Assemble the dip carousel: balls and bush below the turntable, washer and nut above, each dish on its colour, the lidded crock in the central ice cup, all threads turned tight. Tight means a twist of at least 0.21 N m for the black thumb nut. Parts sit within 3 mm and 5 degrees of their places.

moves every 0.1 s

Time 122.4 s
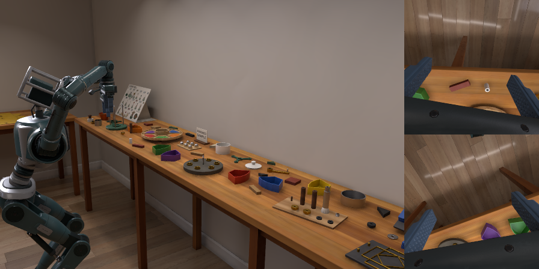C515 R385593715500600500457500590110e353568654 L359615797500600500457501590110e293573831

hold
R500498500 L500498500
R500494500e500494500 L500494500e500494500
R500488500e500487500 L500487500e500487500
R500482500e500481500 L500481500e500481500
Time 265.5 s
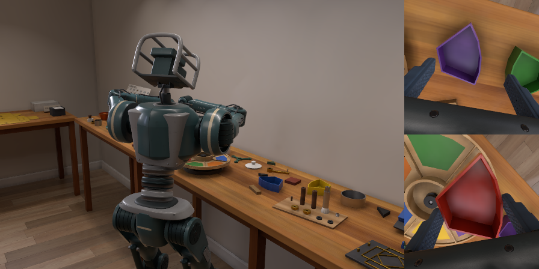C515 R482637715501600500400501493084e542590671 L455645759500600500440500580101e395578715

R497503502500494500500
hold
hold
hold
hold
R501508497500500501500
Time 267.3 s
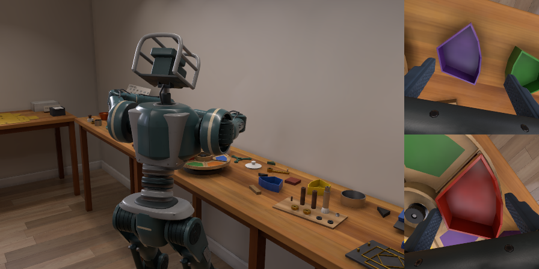C515 R481650713499600500401499488092e543597671 L455645759500600500440500580101e395578715

R501487500500501500508
R503474499500502500500
R514467492500510500500
R527470483500520500500
R541483475500530500500
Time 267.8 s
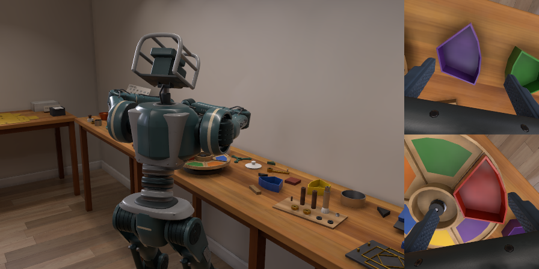C515 R487638710499600500400499503100e550592669 L455645759500600500440500580101e395578715

R551499469499537500500
R554508467499541500500
R555509466499542500500
R555509466500541499500
R555510466500541499500
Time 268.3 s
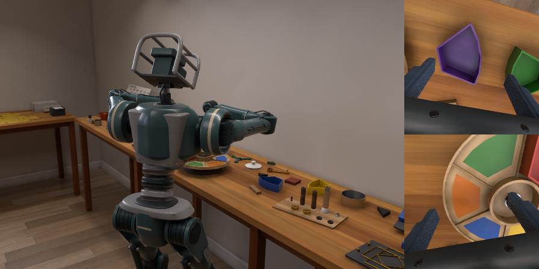C515 R516640694500600501427499568100e577594652 L455645759500600500440500580101e395578715

R555510466499541500500
R555509466499541500500
R555509466499541500500
R555509467500541500500
R555509467500541500500
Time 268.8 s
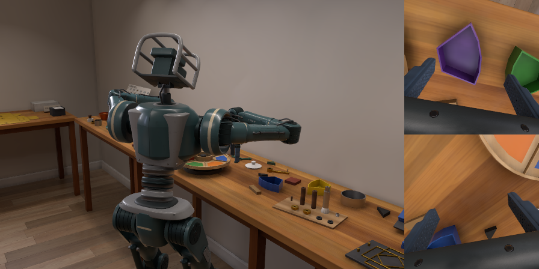C515 R545645677499600500494500600100e596597622 L455645759500600500440500580101e395578715

R555509467500540499500
R554509467499540499500
R554509466499540500500
R552508468500539500500
R548509470500535499500
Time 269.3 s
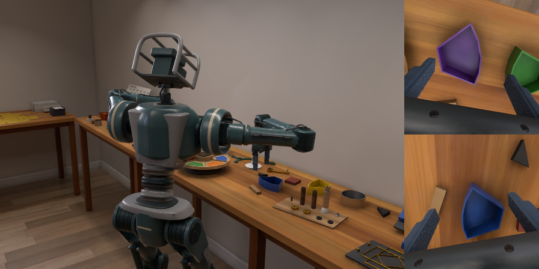C515 R572649662500600500557501582100e600595590 L455645759500600500440500580101e395578715

R535513479500525499500
R520517488500515500500
R509512495500507500500
hold
hold
